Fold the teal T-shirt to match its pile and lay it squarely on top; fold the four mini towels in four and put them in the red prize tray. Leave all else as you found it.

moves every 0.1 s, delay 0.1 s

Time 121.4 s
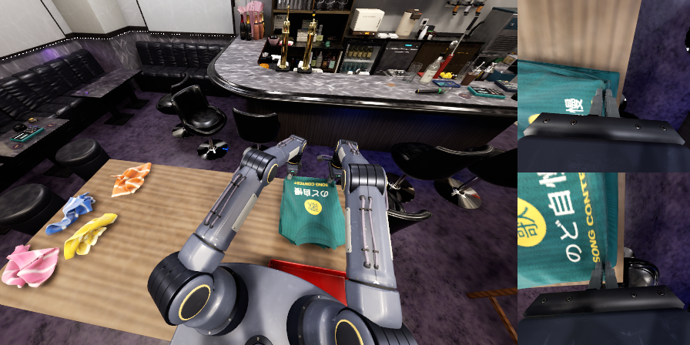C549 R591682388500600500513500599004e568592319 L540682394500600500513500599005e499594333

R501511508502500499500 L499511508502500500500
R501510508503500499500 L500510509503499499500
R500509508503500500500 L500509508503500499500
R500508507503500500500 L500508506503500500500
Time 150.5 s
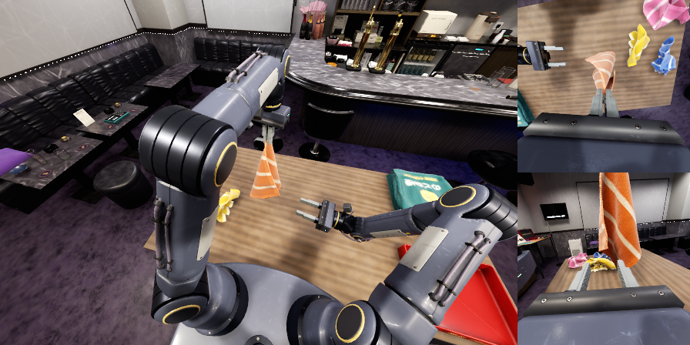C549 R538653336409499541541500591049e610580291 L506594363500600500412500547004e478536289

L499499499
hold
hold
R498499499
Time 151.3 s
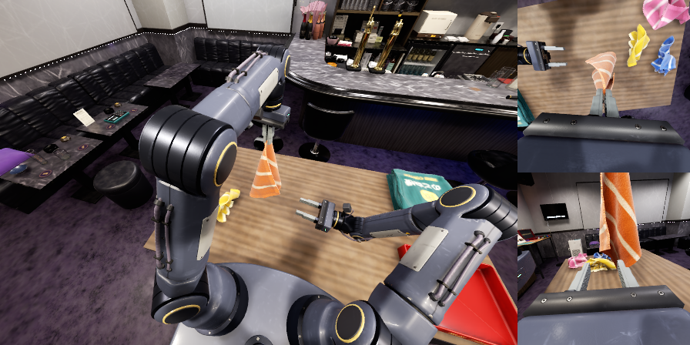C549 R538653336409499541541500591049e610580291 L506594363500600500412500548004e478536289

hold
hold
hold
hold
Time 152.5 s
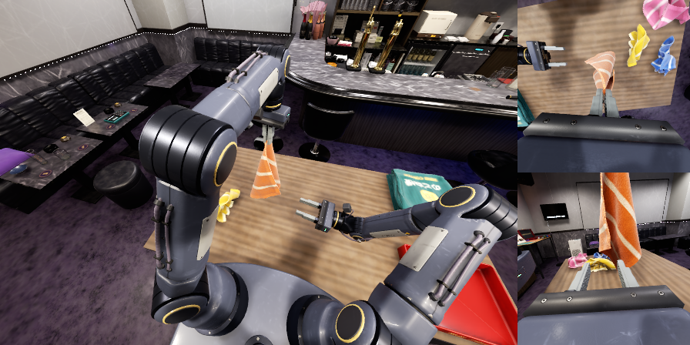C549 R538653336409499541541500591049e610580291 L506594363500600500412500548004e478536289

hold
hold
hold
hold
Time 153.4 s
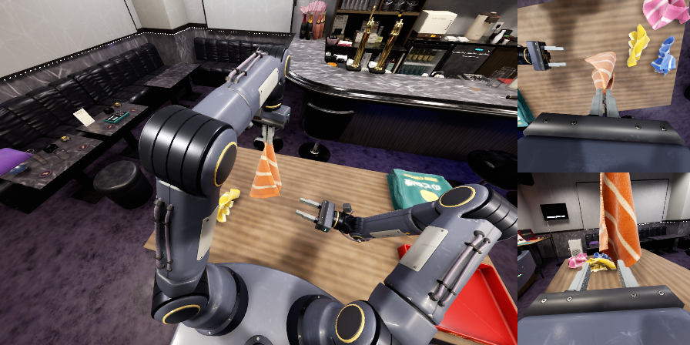C549 R538653336409500541541500591049e610580291 L506594363500600500412500548004e478536289

R486492507
R483491508500500500497
R481491509
R481492510500501500500
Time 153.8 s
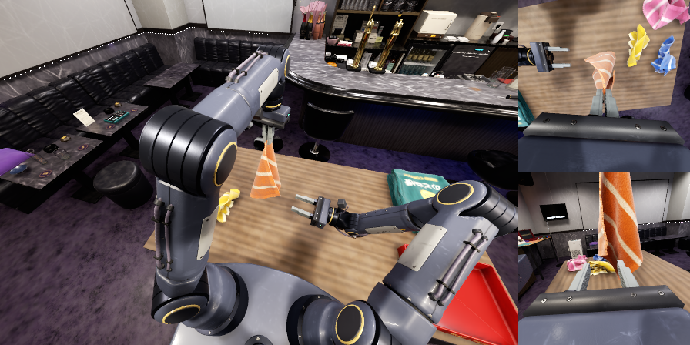C549 R532650340409499541541500591049e607578293 L506594363500600500412500548004e478536289

R481493510
R480494509
R479495509
R479497509500501500495
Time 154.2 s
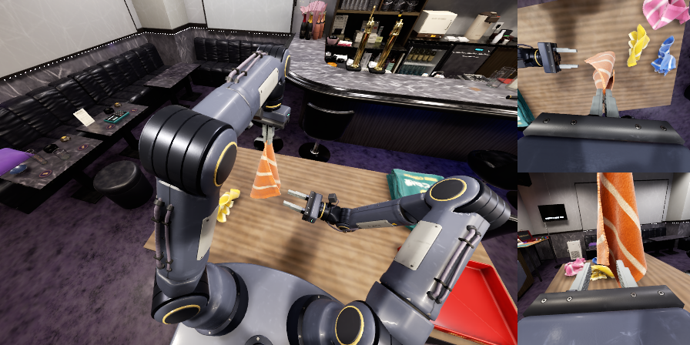C549 R525648343409499541541500591046e605578295 L506594363500600500412500548004e478536289

R479499509e503512504
R480500508e517523497
R484499506e523527493
R489498504e518522494
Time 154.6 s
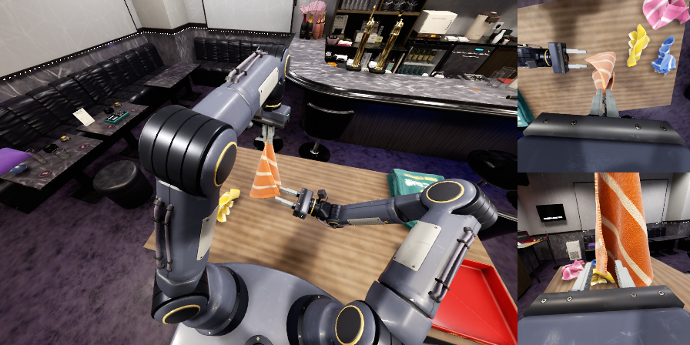C549 R517647347409499542542500591041e606583296 L506594363500600500412500548004e478536289

R494499502e509511497
hold
hold
hold
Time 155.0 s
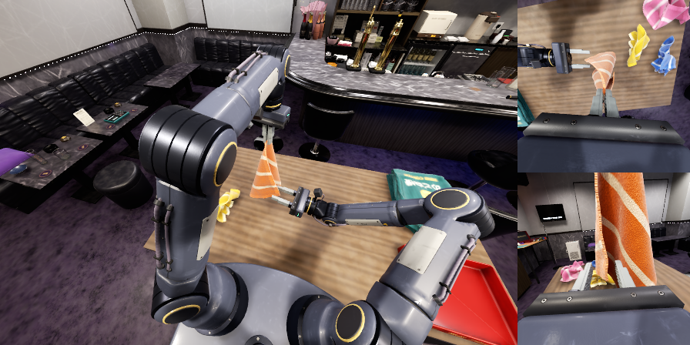C549 R515647348409499542542500591041e611589295 L506594363500600500412500548004e478536289

hold
hold
hold
hold
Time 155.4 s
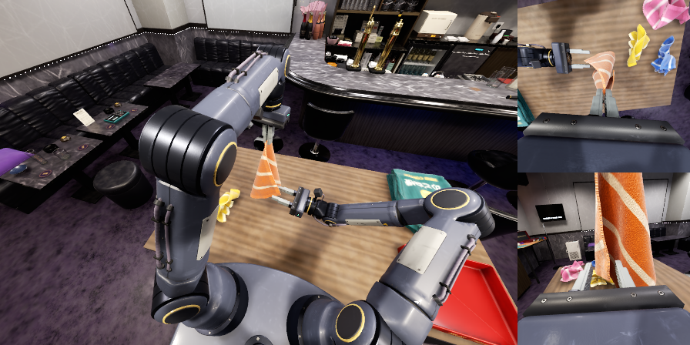C549 R515647348409499542542500591041e611589295 L506594363500600500412500548004e478536289

hold
R498499500500500500484
R498499502500500500460
R497499504
R497500504
hold
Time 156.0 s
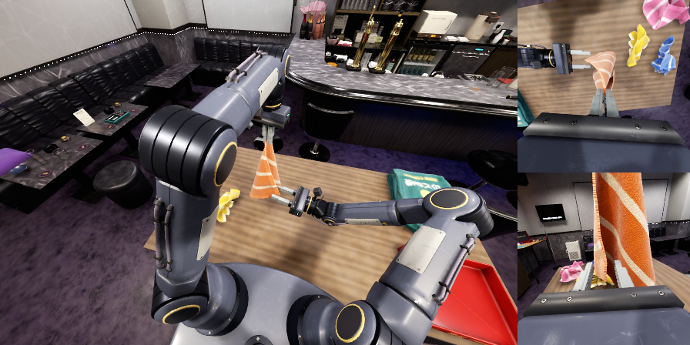C549 R514647350409499542542500591024e610589296 L506594363500600500412500548004e478536289

hold
hold
hold
R499499499
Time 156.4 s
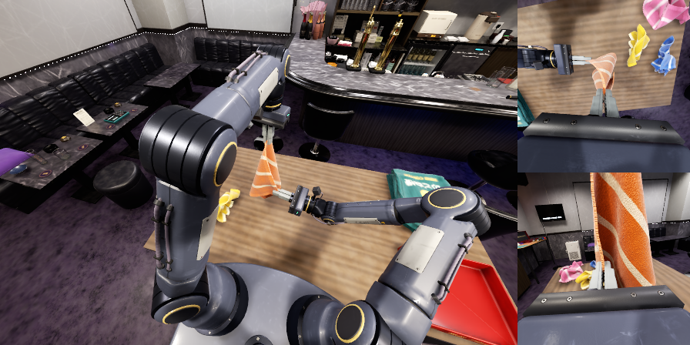C549 R514647350409499542542500591003e610589296 L506594363500600500412500548004e478536289

hold
hold
hold
hold
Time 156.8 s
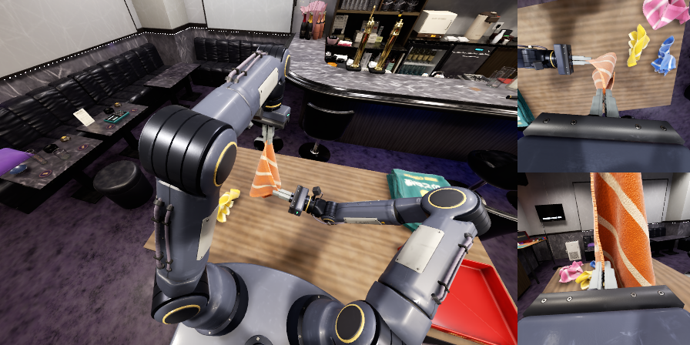C549 R514647350409499542542500591003e610589296 L506594363500600500412500548004e478536289

hold
hold
hold
hold
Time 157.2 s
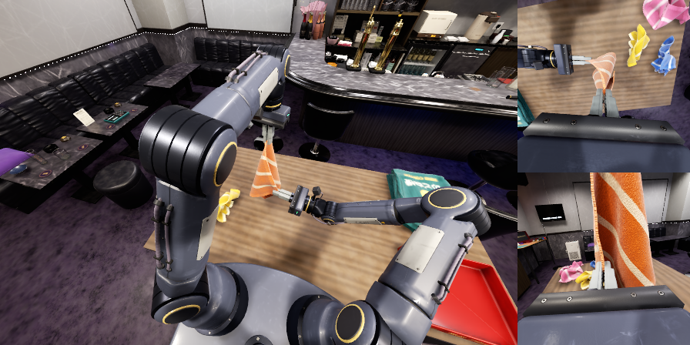C549 R514647350409499542542500591003e610589296 L506594363500600500412500548004e478536289

hold
hold
hold
hold
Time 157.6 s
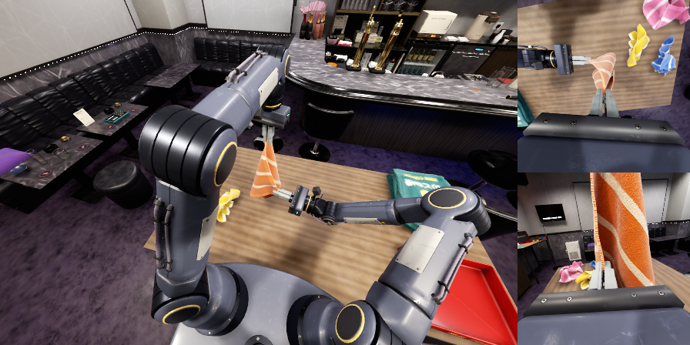C549 R514647350409499542542500591003e610589296 L506594363500600500412500548004e478536289

hold
hold
hold
hold
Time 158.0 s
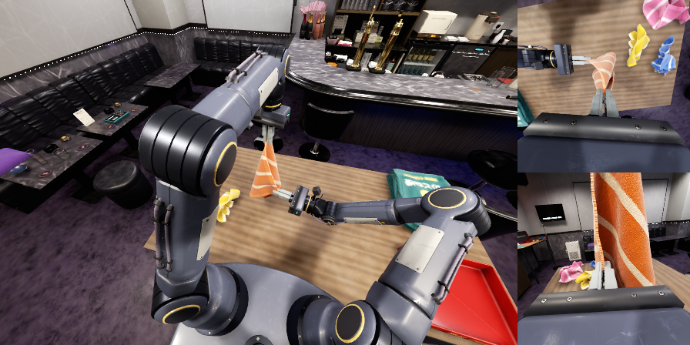C549 R514647350409499542542500591003e610589296 L506594363500600500412500548004e478536289

hold
hold
hold
hold
R499499497498501498500 L499500500
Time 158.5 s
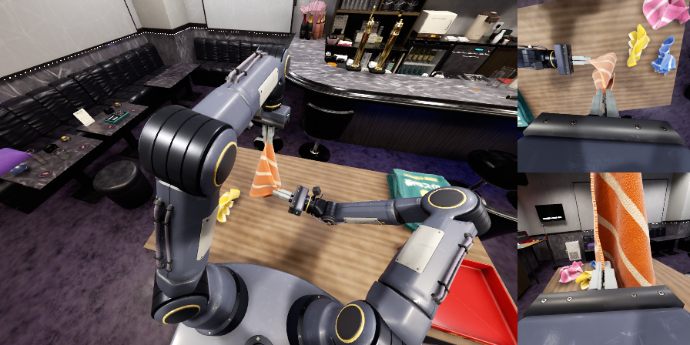C549 R514647350409499542542500591003e610589296 L506594363500600500412500548004e478536289

R498500496495502497500 L498501501
R497500493492504496500e515504486 L497503503499500500500
R495501491490505495500e535533473 L497505505499501500500
R496500490489506494500e549564460 L498506505499501501500
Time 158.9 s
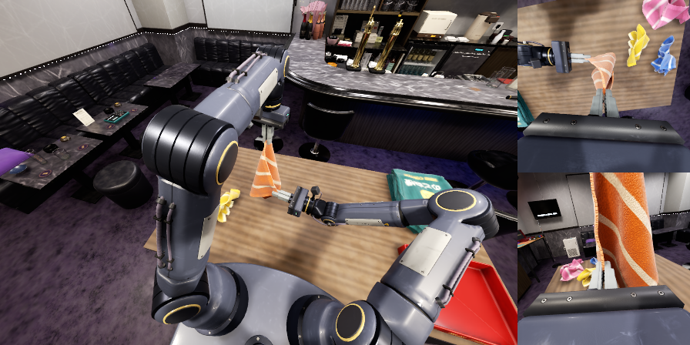C549 R513647348411507545546506589003e612588294 L506595364500600499412500548004e479537290

R497498490489505494500e542591457 L498505504499501501500e503503504
R498497490490505494500e525608459 L497506505499501501500e506505509
R499497492490506494500e506592471 L497507506498501501500e506507510
R498497491489506493500e496551489 L497507506e506507510
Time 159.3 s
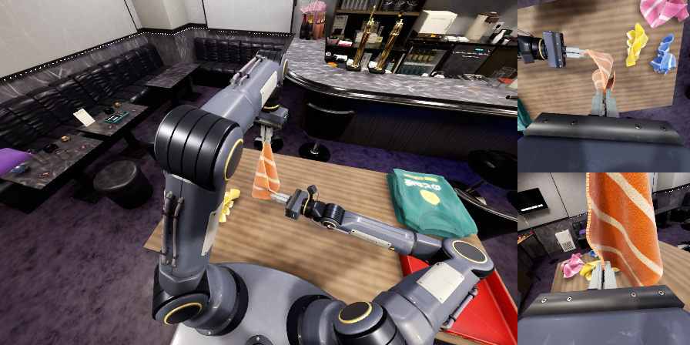C549 R512647345416521550553514584003e628622277 L505598367498600498413500550004e480538293

R497498491489507493500e495515503 L496507506499501501500e505505509
R496498491489507493500e496499510 L496507506499501501500
R496497490489506494500e494495513 L497507506499501501500
R496497490488506494500e495492515 L498508507499501500500
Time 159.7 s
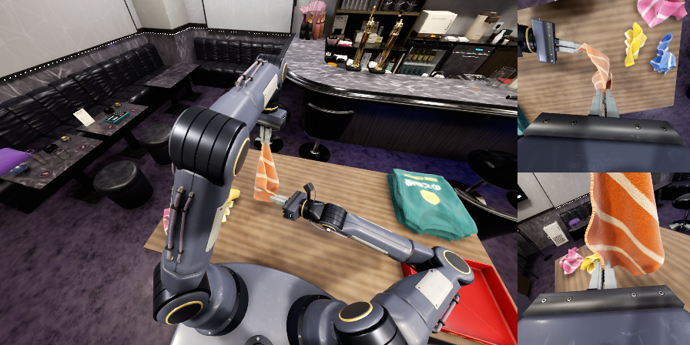C549 R511646341424538553563522575003e625634277 L504601370496600495414499551004e482541298

R496496490489506494500e494487517 L498509506499501500500
R496495490489506493500e493481520 L497509506498501501500
R496495489489506493500 L497510506498501501500
R496495490489506494500 L498510506499501501500
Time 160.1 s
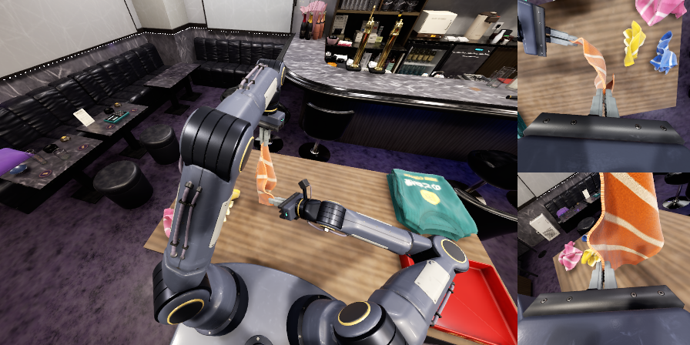C549 R510644337431551552570527566003e624629282 L504604372495600493415500553004e483543300

R495495490489506494500 L498510506499501501500
R495494490489506493500 L498510505499501501500
R496494491489506493500 L497511505499501501500
R496493491489506494500e486475517 L497511505499501500500
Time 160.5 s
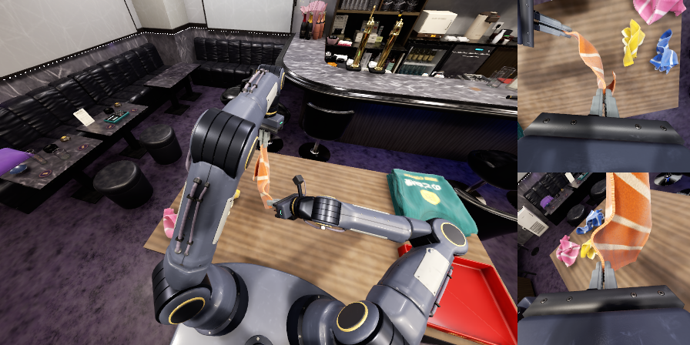C549 R508642333441565548578530555003e619618291 L503609375494599491416500554004e485546304

R496493491488506494500e485478517 L498512504499502500500
R495493492488506494500 L498512504498502501500
R495493493489506494500 L498512503
R496493493489506494500 L498511503499501501500
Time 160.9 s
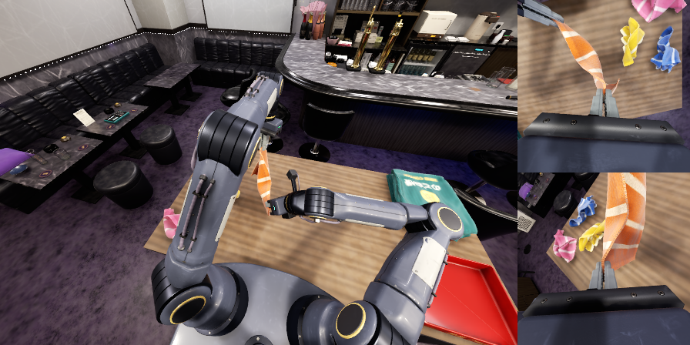C549 R507640330452578540585531542003e612606299 L503615377492599489417500556004e486549308

R496493493489506494500 L498512502499501501500
R496493493489505494500 L498511502499501501500
R495493494489506493500 L499512502499501501500
R496493494489506493500 L499511502499502501500
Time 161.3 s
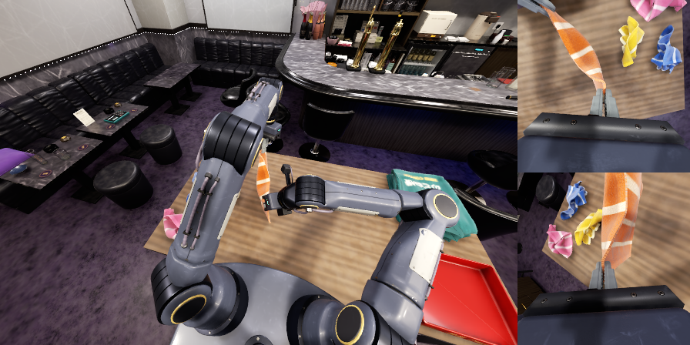C549 R506637328461586532590529532003e606599302 L502620378491599488418500557004e487551310

R496493495489506494500 L498511501498502501500
R496493495489506494500 L498511501
R496494496489506494500 L498511500499501500500
R496494496489506494500e481493509 L498511500499501501500
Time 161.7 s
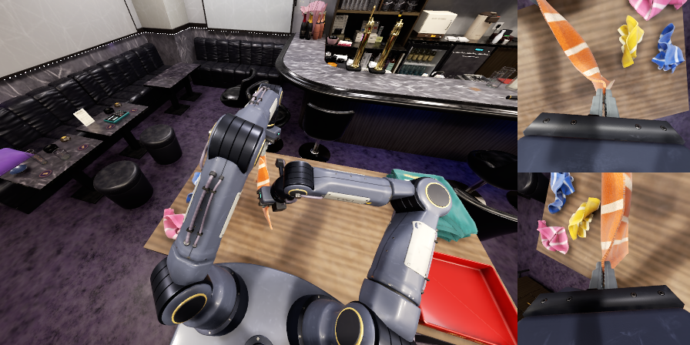C549 R504635326471593521595525520003e599592306 L502625379490598486419500559004e488553312

R496494496489506494500 L498511499498501501500
R496494496489506493500 L499511499498502501500
R496494497489506493500 L498509499
R497496497491505494500 L498508499499501501500
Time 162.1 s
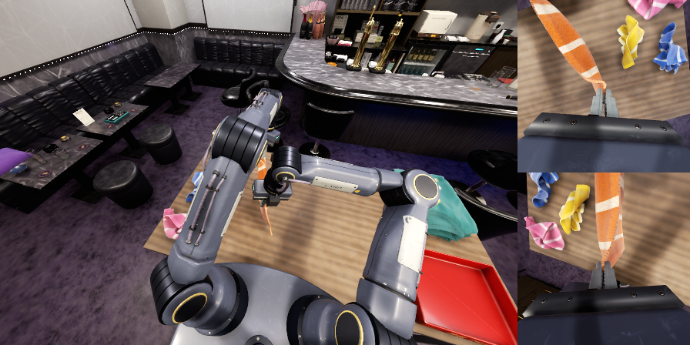C549 R503632325481598507598518508003e591588310 L501629380488598483420501561004e489555314

R497497497493504496500 L499506499
R499498498496503498500 L500503499500501500500
L500500499500501500500
hold
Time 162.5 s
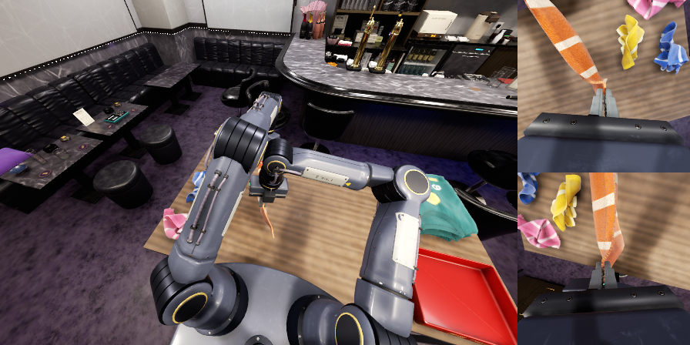C549 R502631324486599500599514502003e586587311 L501631380487598483421501561004e490556315

hold
hold
hold
hold
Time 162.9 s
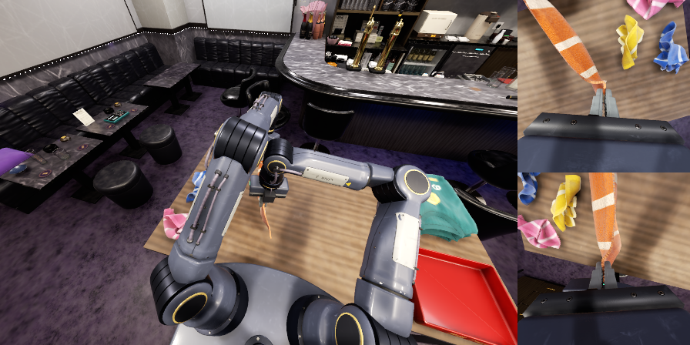C549 R502631324486599500599514502003e586587311 L501631380487598483421501561004e490556315

hold
hold
hold
hold
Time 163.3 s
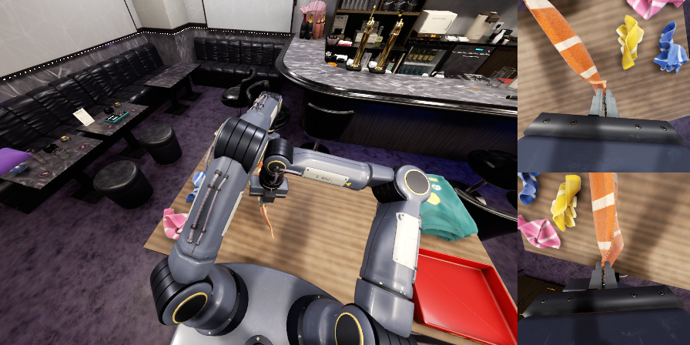C549 R502631324486599500599514502003e586587311 L501631380487598483421500561004e490556315

hold
hold
hold
hold
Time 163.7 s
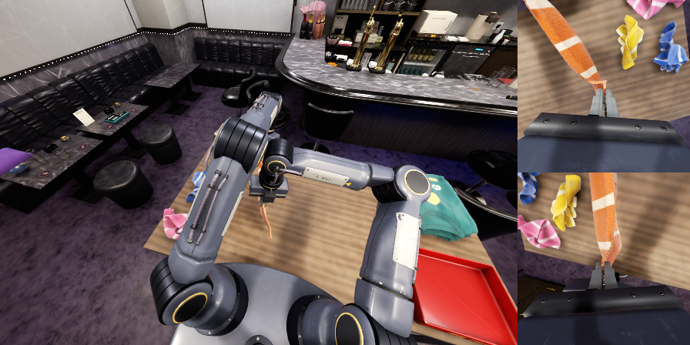C549 R502631324486599500599514502003e586587311 L501631380487598483421500561004e490556315

hold
hold
hold
hold
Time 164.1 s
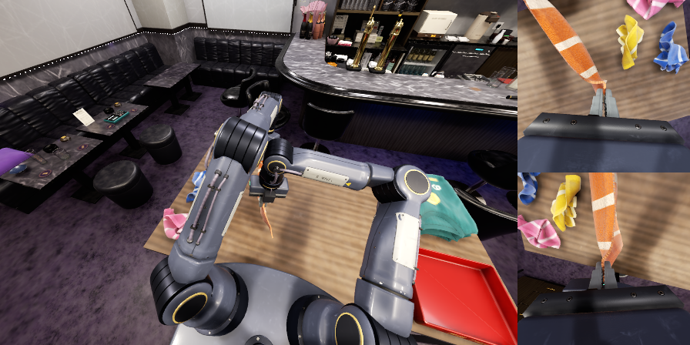C549 R502631324486599500599514502003e586587311 L501631380487598483421500561004e490556315

hold
hold
R502504499 L502504498
R504509499 L505509498
